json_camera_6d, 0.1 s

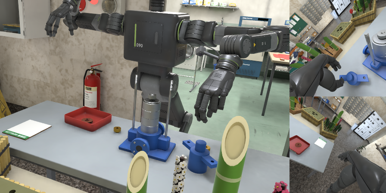R -385 -295 1219, -7 95 31, -50 24 -83, 96, tips 15 -12 123, 21 106 124, 4 106 125, -13 107 122, -28 104 102. L 179 55 758, -6 95 31, 62 -20 75, 31, tips 16 -24 124, 24 -69 125, 6 -69 125, -10 -40 66, -21 -39 60. Base. Camera 455, 7 -95 -31
{"right": {"position": [-0.385, -0.295, 1.219], "rotation": [0.864, 0.219, -0.454, -0.499, 0.237, -0.834], "gripper": 0.096, "thumb": [0.015, -0.012, 0.123], "index": [0.021, 0.106, 0.124], "middle": [0.004, 0.106, 0.125], "ring": [-0.013, 0.107, 0.122], "little": [-0.028, 0.104, 0.102]}, "left": {"position": [0.179, 0.055, 0.758], "rotation": [-0.779, -0.241, 0.579, 0.624, -0.203, 0.755], "gripper": 0.031, "thumb": [0.016, -0.024, 0.124], "index": [0.024, -0.069, 0.125], "middle": [0.006, -0.069, 0.125], "ring": [-0.010, -0.040, 0.066], "little": [-0.021, -0.039, 0.060]}, "base": [0.000, 0.000, 0.000]}

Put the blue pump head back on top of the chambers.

{"right": {"position": [-0.385, -0.295, 1.219], "rotation": [0.864, 0.218, -0.454, -0.498, 0.237, -0.834], "gripper": 0.096, "thumb": [0.015, -0.012, 0.123], "index": [0.021, 0.106, 0.124], "middle": [0.004, 0.106, 0.125], "ring": [-0.013, 0.107, 0.122], "little": [-0.028, 0.104, 0.102]}, "left": {"position": [0.173, 0.099, 0.772], "rotation": [-0.862, -0.216, 0.459, 0.502, -0.236, 0.832], "gripper": 0.031, "thumb": [0.015, -0.023, 0.124], "index": [0.024, -0.069, 0.125], "middle": [0.006, -0.070, 0.125], "ring": [-0.010, -0.040, 0.066], "little": [-0.021, -0.039, 0.060]}, "base": [0.000, 0.000, 0.000]}
